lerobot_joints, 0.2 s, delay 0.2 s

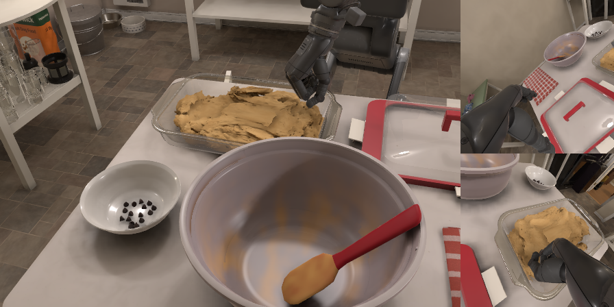R joints 109 7 -96 89 -104 92 -44, 527 51 48, -1 32 -95, 63 -73 -26, 0, tips 35 65 102, 21 42 63, 5 40 64, -10 38 58, -22 37 54. L joints 142 71 -87 97 92 -97 26, 458 402 319, 0 0 -100, -100 0 0, 96, tips 15 12 123, 21 -106 124, 4 -106 125, -13 -107 122, -28 -104 102. Torso joints 174. Base. Camera 1280 257 558, -68 -37 -64, -44 90 -6
{"right_j1.pos": 109.1, "right_j2.pos": 6.8, "right_j3.pos": -96.3, "right_j4.pos": 88.9, "right_j5.pos": -104.4, "right_j6.pos": 92.2, "right_j7.pos": -43.7, "right_grip.pos": 0, "right_thumb_x.pos": 34.6, "right_thumb_y.pos": 64.6, "right_thumb_z.pos": 102.0, "right_index_x.pos": 20.5, "right_index_y.pos": 41.8, "right_index_z.pos": 63.2, "right_middle_x.pos": 5.0, "right_middle_y.pos": 40.0, "right_middle_z.pos": 63.6, "right_ring_x.pos": -9.8, "right_ring_y.pos": 38.0, "right_ring_z.pos": 58.3, "right_little_x.pos": -21.6, "right_little_y.pos": 37.2, "right_little_z.pos": 54.4, "left_j1.pos": 141.9, "left_j2.pos": 71.0, "left_j3.pos": -87.0, "left_j4.pos": 96.7, "left_j5.pos": 92.4, "left_j6.pos": -97.3, "left_j7.pos": 25.8, "left_grip.pos": 100, "left_thumb_x.pos": 15.0, "left_thumb_y.pos": 12.0, "left_thumb_z.pos": 123.1, "left_index_x.pos": 21.1, "left_index_y.pos": -105.7, "left_index_z.pos": 124.2, "left_middle_x.pos": 4.0, "left_middle_y.pos": -106.2, "left_middle_z.pos": 125.3, "left_ring_x.pos": -12.5, "left_ring_y.pos": -106.9, "left_ring_z.pos": 121.5, "left_little_x.pos": -28.1, "left_little_y.pos": -104.4, "left_little_z.pos": 102.2, "t1.pos": 174.4, "forward.pos": 0.0, "left.pos": 0.0, "turn_left.pos": 0.0}

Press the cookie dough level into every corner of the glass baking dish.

{"right_j1.pos": 111.3, "right_j2.pos": 14.4, "right_j3.pos": -95.6, "right_j4.pos": 91.0, "right_j5.pos": -101.5, "right_j6.pos": 97.2, "right_j7.pos": -37.1, "right_grip.pos": 0, "right_thumb_x.pos": 34.5, "right_thumb_y.pos": 64.9, "right_thumb_z.pos": 101.9, "right_index_x.pos": 20.5, "right_index_y.pos": 41.8, "right_index_z.pos": 63.2, "right_middle_x.pos": 5.1, "right_middle_y.pos": 39.5, "right_middle_z.pos": 63.8, "right_ring_x.pos": -9.9, "right_ring_y.pos": 38.2, "right_ring_z.pos": 58.3, "right_little_x.pos": -21.3, "right_little_y.pos": 37.1, "right_little_z.pos": 54.4, "left_j1.pos": 141.9, "left_j2.pos": 71.1, "left_j3.pos": -87.1, "left_j4.pos": 96.7, "left_j5.pos": 92.4, "left_j6.pos": -97.2, "left_j7.pos": 25.8, "left_grip.pos": 100, "left_thumb_x.pos": 15.0, "left_thumb_y.pos": 12.0, "left_thumb_z.pos": 123.1, "left_index_x.pos": 21.1, "left_index_y.pos": -105.7, "left_index_z.pos": 124.2, "left_middle_x.pos": 4.0, "left_middle_y.pos": -106.2, "left_middle_z.pos": 125.3, "left_ring_x.pos": -12.5, "left_ring_y.pos": -106.9, "left_ring_z.pos": 121.5, "left_little_x.pos": -28.1, "left_little_y.pos": -104.4, "left_little_z.pos": 102.2, "t1.pos": 174.4, "forward.pos": 0.0, "left.pos": 0.1, "turn_left.pos": 0.0}
